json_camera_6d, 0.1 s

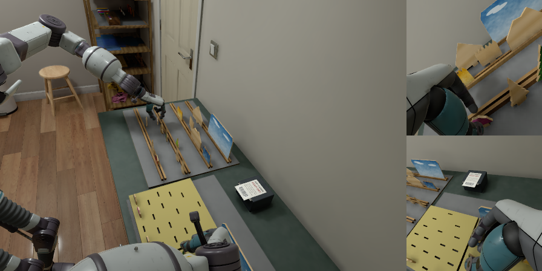R -31 296 675, -63 34 70, 74 -1 67, 19, tips 21 38 153, 30 78 154, 6 78 154. L -266 -109 1424, -2 74 67, -94 21 -26, 8, tips 21 -38 153, 23 -78 155, 9 -55 92. Base. Camera 881, 9 -78 -62
{"right": {"position": [-0.031, 0.296, 0.675], "rotation": [-0.234, -0.940, 0.247, 0.738, -0.006, 0.674], "gripper": 0.019, "thumb": [0.021, 0.038, 0.153], "index": [0.030, 0.078, 0.154], "middle": [0.006, 0.078, 0.154]}, "left": {"position": [-0.266, -0.109, 1.424], "rotation": [0.337, 0.633, -0.697, -0.941, 0.213, -0.262], "gripper": 0.008, "thumb": [0.021, -0.038, 0.153], "index": [0.023, -0.078, 0.155], "middle": [0.009, -0.055, 0.092]}, "base": [0.000, 0.000, 0.000]}

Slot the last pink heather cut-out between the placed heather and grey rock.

{"right": {"position": [-0.031, 0.296, 0.675], "rotation": [-0.233, -0.941, 0.247, 0.738, -0.006, 0.674], "gripper": 0.019, "thumb": [0.022, 0.038, 0.154], "index": [0.030, 0.078, 0.154], "middle": [0.006, 0.078, 0.155]}, "left": {"position": [-0.267, -0.102, 1.429], "rotation": [0.337, 0.633, -0.697, -0.941, 0.214, -0.261], "gripper": 0.009, "thumb": [0.021, -0.038, 0.153], "index": [0.023, -0.078, 0.155], "middle": [0.009, -0.055, 0.092]}, "base": [0.000, 0.000, 0.000]}
